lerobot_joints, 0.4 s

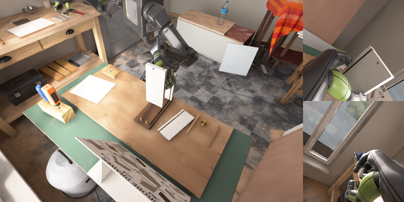R joints 17 51 16 119 61 -69 3, 501 -363 1105, 48 12 -87, 84 22 49, 9, tips 18 30 106, 18 64 107, 7 43 74, -10 40 66, -21 39 60. L joints -29 46 54 126 -4 -72 137, 329 661 1150, 88 45 -16, 46 -89 -1, 78, tips 15 -1 125, 23 -95 125, 6 -95 125, -11 -43 56, -22 -42 51. Torso joints 446. Base. Camera 619 1081 1594, -36 -56 -74, -85 52 1
{"right_j1.pos": 16.7, "right_j2.pos": 51.5, "right_j3.pos": 15.6, "right_j4.pos": 119.1, "right_j5.pos": 60.7, "right_j6.pos": -68.6, "right_j7.pos": 3.1, "right_grip.pos": 9, "right_thumb_x.pos": 18.0, "right_thumb_y.pos": 29.6, "right_thumb_z.pos": 106.3, "right_index_x.pos": 17.6, "right_index_y.pos": 64.1, "right_index_z.pos": 107.3, "right_middle_x.pos": 6.7, "right_middle_y.pos": 43.0, "right_middle_z.pos": 73.6, "right_ring_x.pos": -9.9, "right_ring_y.pos": 39.7, "right_ring_z.pos": 66.4, "right_little_x.pos": -21.4, "right_little_y.pos": 39.4, "right_little_z.pos": 59.8, "left_j1.pos": -29.4, "left_j2.pos": 46.1, "left_j3.pos": 53.5, "left_j4.pos": 126.2, "left_j5.pos": -3.8, "left_j6.pos": -71.6, "left_j7.pos": 137.1, "left_grip.pos": 82, "left_thumb_x.pos": 14.5, "left_thumb_y.pos": -1.3, "left_thumb_z.pos": 124.7, "left_index_x.pos": 23.5, "left_index_y.pos": -94.6, "left_index_z.pos": 125.5, "left_middle_x.pos": 5.9, "left_middle_y.pos": -94.7, "left_middle_z.pos": 125.2, "left_ring_x.pos": -10.5, "left_ring_y.pos": -43.1, "left_ring_z.pos": 56.2, "left_little_x.pos": -22.2, "left_little_y.pos": -42.0, "left_little_z.pos": 50.7, "t1.pos": 446.1, "forward.pos": 0.0, "left.pos": 0.0, "turn_left.pos": 0.0}

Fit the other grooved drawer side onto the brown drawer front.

{"right_j1.pos": 17.3, "right_j2.pos": 51.5, "right_j3.pos": 14.8, "right_j4.pos": 119.9, "right_j5.pos": 60.0, "right_j6.pos": -69.0, "right_j7.pos": 4.2, "right_grip.pos": 9, "right_thumb_x.pos": 17.9, "right_thumb_y.pos": 29.5, "right_thumb_z.pos": 106.3, "right_index_x.pos": 17.3, "right_index_y.pos": 63.9, "right_index_z.pos": 107.2, "right_middle_x.pos": 6.6, "right_middle_y.pos": 43.3, "right_middle_z.pos": 73.2, "right_ring_x.pos": -9.9, "right_ring_y.pos": 39.7, "right_ring_z.pos": 66.5, "right_little_x.pos": -20.7, "right_little_y.pos": 39.4, "right_little_z.pos": 59.0, "left_j1.pos": -29.6, "left_j2.pos": 45.9, "left_j3.pos": 53.9, "left_j4.pos": 125.3, "left_j5.pos": -3.4, "left_j6.pos": -70.5, "left_j7.pos": 137.0, "left_grip.pos": 65, "left_thumb_x.pos": 18.1, "left_thumb_y.pos": -46.3, "left_thumb_z.pos": 118.4, "left_index_x.pos": 22.0, "left_index_y.pos": -69.6, "left_index_z.pos": 125.5, "left_middle_x.pos": 6.2, "left_middle_y.pos": -70.7, "left_middle_z.pos": 122.1, "left_ring_x.pos": -10.7, "left_ring_y.pos": -43.3, "left_ring_z.pos": 56.1, "left_little_x.pos": -21.8, "left_little_y.pos": -42.0, "left_little_z.pos": 50.6, "t1.pos": 446.0, "forward.pos": 5.4, "left.pos": -34.5, "turn_left.pos": -2.8}
